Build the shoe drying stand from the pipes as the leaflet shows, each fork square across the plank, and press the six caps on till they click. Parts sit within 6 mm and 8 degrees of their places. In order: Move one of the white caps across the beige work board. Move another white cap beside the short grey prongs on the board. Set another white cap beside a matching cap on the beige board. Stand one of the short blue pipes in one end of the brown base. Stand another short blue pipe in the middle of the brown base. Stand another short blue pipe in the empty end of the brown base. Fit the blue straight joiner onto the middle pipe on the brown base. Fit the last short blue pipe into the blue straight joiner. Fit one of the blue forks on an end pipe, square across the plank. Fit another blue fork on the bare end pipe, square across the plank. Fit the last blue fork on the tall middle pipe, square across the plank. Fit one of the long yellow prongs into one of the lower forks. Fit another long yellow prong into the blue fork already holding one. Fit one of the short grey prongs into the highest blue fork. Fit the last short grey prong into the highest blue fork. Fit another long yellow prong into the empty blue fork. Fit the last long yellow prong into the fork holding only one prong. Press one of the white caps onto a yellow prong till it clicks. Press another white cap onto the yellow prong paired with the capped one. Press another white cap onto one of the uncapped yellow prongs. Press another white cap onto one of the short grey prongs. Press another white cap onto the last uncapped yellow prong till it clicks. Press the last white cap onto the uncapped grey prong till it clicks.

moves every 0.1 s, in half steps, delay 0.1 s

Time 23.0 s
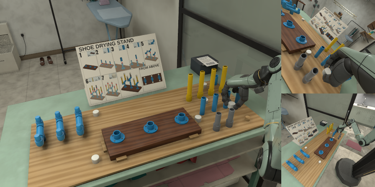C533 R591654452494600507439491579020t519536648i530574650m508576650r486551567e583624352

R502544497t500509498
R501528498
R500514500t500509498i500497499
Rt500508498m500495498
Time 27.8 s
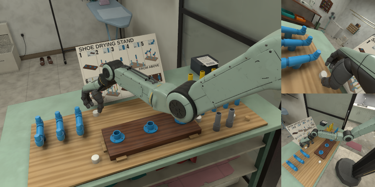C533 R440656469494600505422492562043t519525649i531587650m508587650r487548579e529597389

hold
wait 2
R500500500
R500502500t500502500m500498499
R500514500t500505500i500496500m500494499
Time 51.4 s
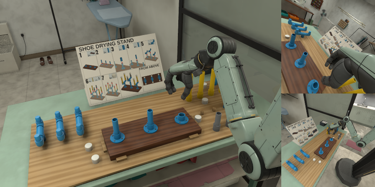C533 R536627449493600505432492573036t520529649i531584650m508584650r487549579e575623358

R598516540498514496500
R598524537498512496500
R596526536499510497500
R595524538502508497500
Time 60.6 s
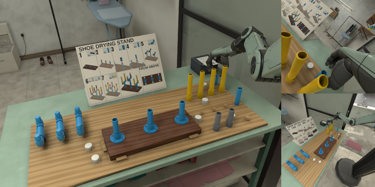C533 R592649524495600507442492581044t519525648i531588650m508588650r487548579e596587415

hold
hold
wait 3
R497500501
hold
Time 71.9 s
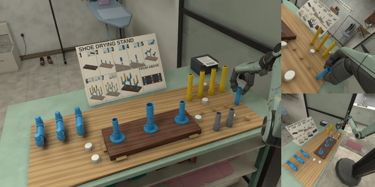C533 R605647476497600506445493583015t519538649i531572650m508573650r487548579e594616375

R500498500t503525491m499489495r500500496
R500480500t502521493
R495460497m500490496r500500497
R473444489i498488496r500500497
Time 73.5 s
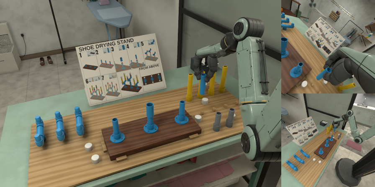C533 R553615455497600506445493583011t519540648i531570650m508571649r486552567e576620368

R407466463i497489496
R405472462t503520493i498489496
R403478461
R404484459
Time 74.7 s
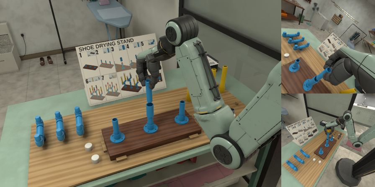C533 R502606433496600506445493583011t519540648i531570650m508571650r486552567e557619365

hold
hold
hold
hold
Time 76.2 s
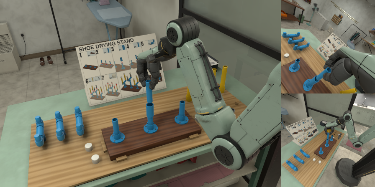C533 R503608433495600506445492583011t519540648i531570650m508571650r486552567e559620364

R501520498
R500522500i497488495
R500526500
R500528500
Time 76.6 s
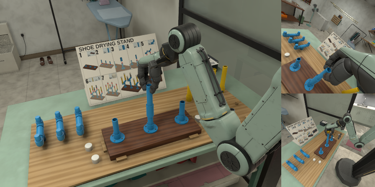C533 R503612433494600506445492583011t519540648i531570650m508571649r486552567e562621360

R500526500t504522492
R501514498t504523492i498487495m500490496
R501504498t504524492
Rt503524491i498485495
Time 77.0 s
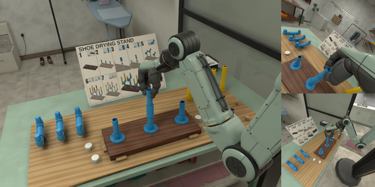C533 R503616433494600506445492583011t519540648i531570650m508571649r486552567e563622357

R499504502
Rt502518494i498489496m499492497
R500502500t501506499i499497499m500497499
Rt500499500i499501500m501500500
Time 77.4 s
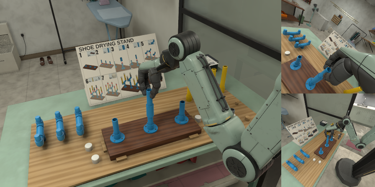C533 R503616433494600506445492583012t519540648i532570650m508571650r486552567e563622358

R500500500m500501500
Rt500500499i499501500m500501500
R499496502t500500499i500501500m500501500
R500492500t500498500i500503500m500503500
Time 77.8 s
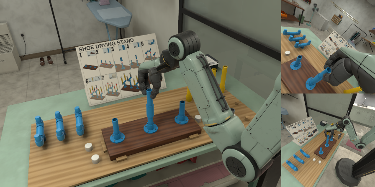C533 R503616433494600506445492583016t519538648i531573650m508573650r486552567e563622358

R500476500t500493500i500508499m500508499r500498503
R496458499500498500500t500490500i500511499m500511499r501497507
R468450500501488498500t500489500i500511499m500511500r501497508
R437452501502478497500i500508501m500508501r501498507
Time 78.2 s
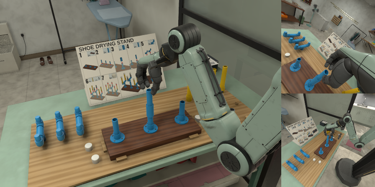C533 R500608433494600506442491581036t519528648i531583649m508584649r487549574e558619364

R416466503502470497500i500504501r500500505
R407482505502466497500r500500504
R407498509504464498500
R407510512503464499500
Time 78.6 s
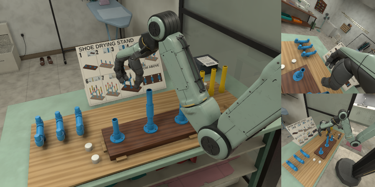C533 R481604434496600507424492564044t519524648i531588650m508588650r487548579e547614372

R408524515503464499500
R410536519503464499500
R415550522504466501500
R419560523504466501500
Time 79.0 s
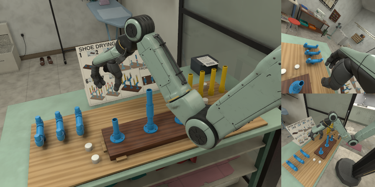C533 R461611438496600508409493541044t519524648i531587650m508588650r487548580e540609377

R426566520504464501500
R432568519504464501500
R437568518506466499500
R441566516507466500500
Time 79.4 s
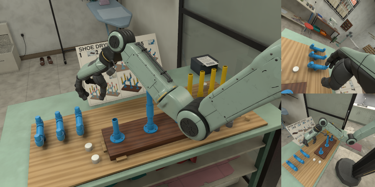C533 R445625442496599509401495515044t519524648i531587650m508588650r487548580e534604381

R446566512508466503500
R450566510508466503500
R453564509509466501500
R456562509509468501500
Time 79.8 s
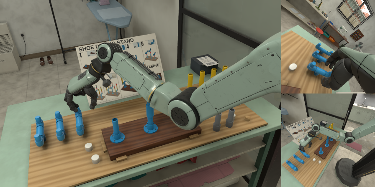C533 R433639444494599513401495488044t519524648i531587650m508588650r487548580e528598386

R464556507506472502500
R475546505503480502500
R489528502503490502500
hold
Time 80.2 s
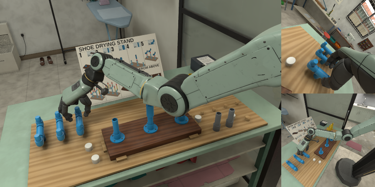C533 R427649445491598515404496473044t519524648i531587650m508588650r487548580e523591390

hold
hold
hold
hold
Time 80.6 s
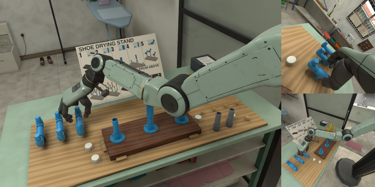C533 R427649445491598516404495473044t519524648i531587650m508588650r487548580e523592390

hold
R500518500500498500500t500503501i500495500m500496500
R498534499t500506501i500492500m500493500
R497538501t500509501i500489500m500490500
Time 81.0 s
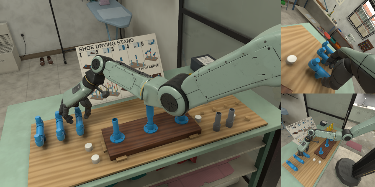C533 R427653445491598515404495472038t519527649i531583650m508584650r487548580e523591390

R499532502499500502500t500511500i500493500m500490500
R500518500t500511500i500493500m500494500
Rt500501499i500498499
Rt502515495i498491497m499493497r500500499
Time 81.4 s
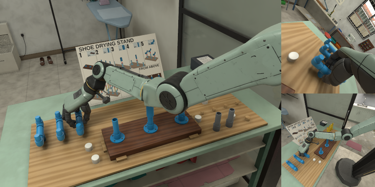C533 R427657445490598515404494472025t519533650i531577651m509578651r487548580e522590391

Rt503528490i497485495m499486494r500500496
Rt504536486i497481493m499483492
R502498501t505539485i497479493m499482492r500500496
R500480500t505539484r500500497
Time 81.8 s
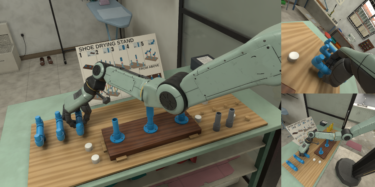C533 R427657445490598515404494472022t519535649i531576650m508576650r487548575e522590391

R503458499m499482491r500500497
R517444492t505537485m499482492r500500497
R532438485498498499500t504535486i498480493m499483492r500501497
R545438480498496499500t504534487i498481493m498484493r500501497
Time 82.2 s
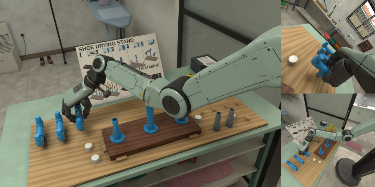C533 R430646443490598515404494471022t519535649i531576650m509576650r487549571e526595389

R556438475498496499500t504533488i497482494r500501497
R565440469t504531488i497483494m499485493r500501498
R570438465498496499500t504531489
R572438462t504530489i498483494m499486494r499502499
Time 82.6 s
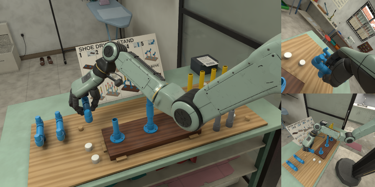C533 R444632437489598515405494469022t519534649i531576650m509576650r487550569e534603384

R574440458
R576446455499498497500
R579456452
R572474455
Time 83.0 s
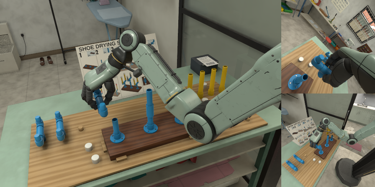C533 R461621427489598515405494468022t519534649i531576650m508576650r486552568e543610378

R555498465498498499500
R533514479
R514512490
hold
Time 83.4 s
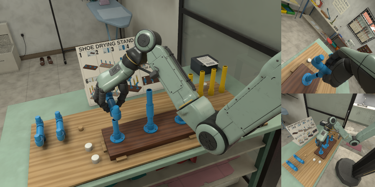C533 R469621422488598515406494467022t519534649i531576650m508576650r486552568e548614373

R500500500499498497500
hold
hold
hold
hold
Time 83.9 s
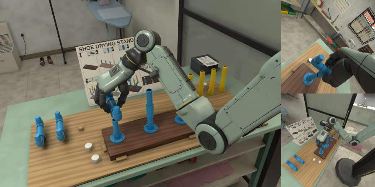C533 R469621422490598515406495466022t519534649i531576650m508576650r486552568e548613374

R500514500499504502500
R499526502498506503500
R500526500499504502500
R500518500
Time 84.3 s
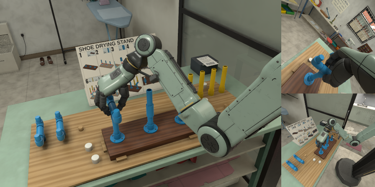C533 R469626422489598514405494469022t519534649i531576650m508576650r486552568e550615372

R501522498
R500526500
R500526500
R500524500502500501500
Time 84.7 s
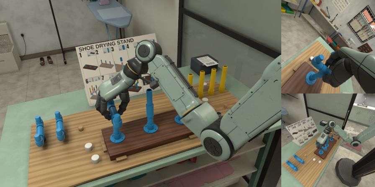C533 R469631422489598514405494469022t519534649i531576650m508576650r486552568e551616370

R501514498
R501504498
Rt504532488i497483494m499485493
hold
Rt503525492i498487496m500488495
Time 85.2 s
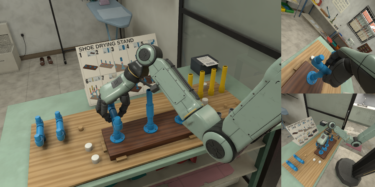C533 R469632422488598515405493469022t519534648i531575650m508576649r486552568e552616369

Rt501509498i500496499m500496499
R500502500t500499500i501500500m500501500
Ri500501500
R500500500i500501500m500501500
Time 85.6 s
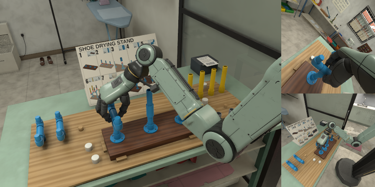C533 R469632422488598515405493469026t518532649i532576650m508577650r486552568e552616369

R500496500t501500500m500501500
R500490500t500498500i500503500m500503500
R500474500t501494500i499508500m500507500r500499503
R496456499t501492500i499511499m500509500r500499506
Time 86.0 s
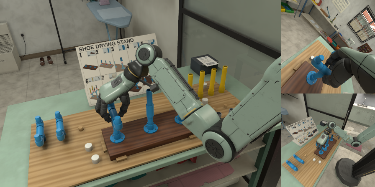C533 R469631422488598515405493469030t519531649i532579650m508580650r486552568e551616370

R468448498511502502500i499508500r500499506
R436452498521502505500t500498500i500503500r500499506
R414482502524502504500r501499505
R404512510523502506500r501498505
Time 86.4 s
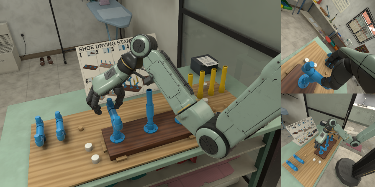C533 R460621423486596525405494470045t520524649i531588650m508588650r486550576e544613371

R404534520520502506500
R407542526515500506500
R410546529514498507500
R409546530516498508500
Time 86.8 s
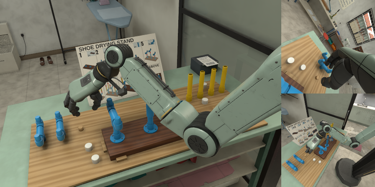C533 R438628427484592537405496470044t519524649i531588650m508588650r487548579e535610371

R409546530517498507500
R410544529517496507500
R419550530517496507500
R429554527515496506500
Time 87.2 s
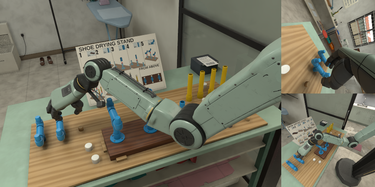C533 R418638434480586547406496467044t519524649i531588650m508588650r487548580e525603374

R449554518511498505500
R469548510507498504500
R489532505
hold
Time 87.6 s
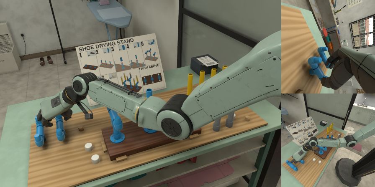C533 R408648438478582552406496465044t519524649i531588650m508588650r487548580e520598376

hold
R502502501
hold
hold
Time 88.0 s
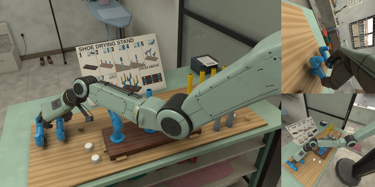C533 R408649438477582552406496465044t519524649i531588650m508588650r487548580e521599376

hold
R500516500t500501500i500498500m500499500
R499532502502500501500t500505500i500495500m500495500
R498538499t500508500i500491500m500492500
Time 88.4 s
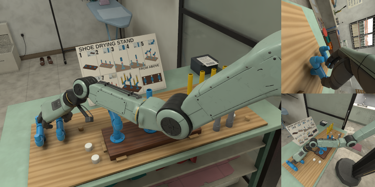C533 R408652438477582552406496465043t519525649i531587650m508587650r487548580e520598376

R498532499t500510500i500490500m500490500
R500518500t500511500i500489500m500490500
Rt500499500i500494500m500495500
Rt501506498i499496499m500497499
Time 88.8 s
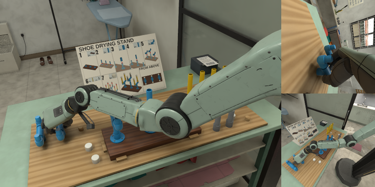C533 R408657438476582553406495465024t519533650i531576651m508577650r487548580e520598376

Rt502523493i498491496m500492496r500501497
Rt504536486i497485494m499486493r500500496
R500496500t504539484i497481493m499484492
R500478500t504539484i497479493m499482492r500500497
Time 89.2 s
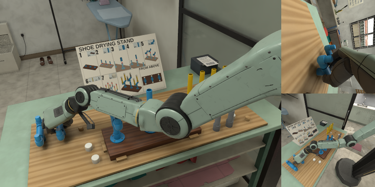C533 R408657438476582553406495465022t520535648i530576650m508576650r487549576e520598376

R503458502r500500497
R526444515t504537485r500500497
R551440532t504536485i498480492r500501497
R568440542t504535487i498481493m499483493r500501497
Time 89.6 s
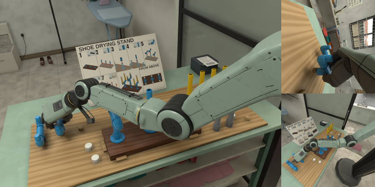C533 R412648440476581553406495465021t519536648i530576650m508576650r487548573e524601376

R578444548498500499500t504533487m499484493r500501497
R584450547t504533488i497483494r500501497
R585454546498500499500t504532488m499485493
R588456545r499501498
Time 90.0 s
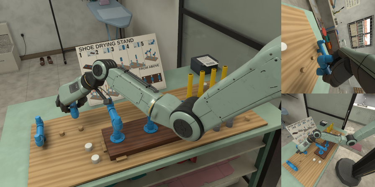C533 R429636450476582552406495465021t519535648i532575650m508576650r487550569e533605379

R590458542498500499500t503531488r499502499
R592462538
R596464536
R599468529499500497500
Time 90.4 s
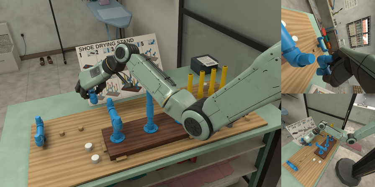C533 R448627459476582552407495465021t519535648i532575650m508576650r486552567e542608382

R601470522
R602474516
R604478510
R605484501
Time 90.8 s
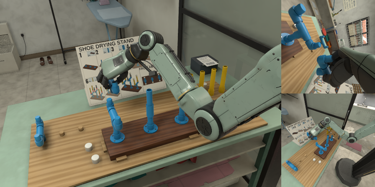C533 R471620463476582552407495464021t519535648i532575650m508576650r486552567e552611383

R607488493498502496500
R607492485
R604496479
R602500470500500500500
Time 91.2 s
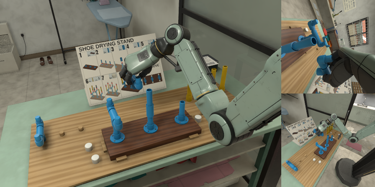C533 R494618461477582552406496465021t519535648i532575650m508576650r486552567e563615378

R601502465
R601506462
R599508458
R595510456
